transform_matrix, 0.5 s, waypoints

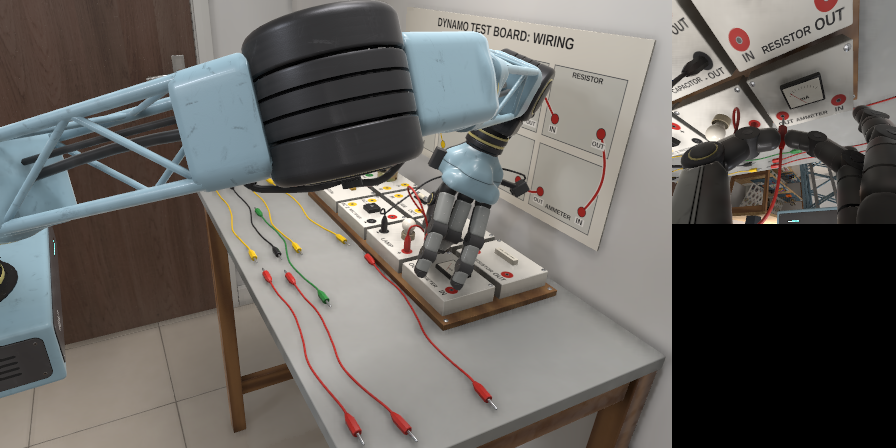R 732 -67 88, -32 16 -93, -47 -88 2, 4, tips 0 -16 159, 30 93 176, 0 11 161, -30 93 177. Camera 241 -652 503, 42 79 -46, 89 -46 0
matrix: 0.822 -0.469 -0.323 0.732 -0.442 -0.883 0.155 -0.067 -0.358 0.015 -0.934 0.088; gripper: 0.004; thumb: 0.000 -0.016 0.159; index: 0.030 0.093 0.176; middle: 0.000 0.011 0.161; ring: -0.030 0.093 0.177

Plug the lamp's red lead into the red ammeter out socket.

matrix: 0.815 -0.468 -0.341 0.730 -0.417 -0.883 0.216 -0.067 -0.402 -0.034 -0.915 0.082; gripper: 0.000; thumb: 0.000 -0.006 0.153; index: 0.030 0.096 0.176; middle: 0.000 -0.003 0.153; ring: -0.030 0.096 0.176
